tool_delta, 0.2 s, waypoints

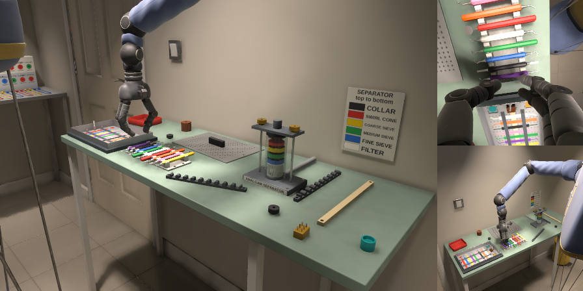R -293 331 1171, 0 100 0, -83 0 -55, 34, tips 0 -29 176, 15 28 178, -15 28 178. Base. Camera 1267, 0 32 95, 100 0 0

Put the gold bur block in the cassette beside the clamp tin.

R561494496501501513501t500501500i500500500m500500500 B500500500
